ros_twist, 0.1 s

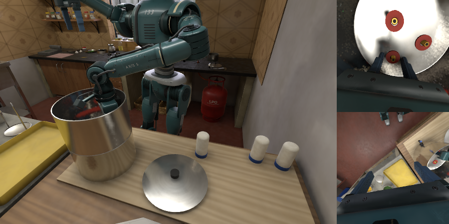R 405 -99 475, 0 0 -100, 0 100 0, 110. L 502 230 165, 0 0 -100, -29 -96 0, 46. Base. Camera 730 724 542, -62 -57 -53, -67 74 -2

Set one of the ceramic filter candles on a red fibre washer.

right_twist: {linear: {x: 0.000, y: 0.000, z: 0.000}, angular: {x: 0.00, y: 0.00, z: 0.00}}
right_gripper: {position: 0.110}
left_twist: {linear: {x: 0.009, y: 0.004, z: 0.162}, angular: {x: 0.00, y: 0.00, z: 0.00}}
left_gripper: {position: 0.046}
cmd_vel: {linear: {x: 0.000, y: 0.000}, angular: {z: 0.00}}
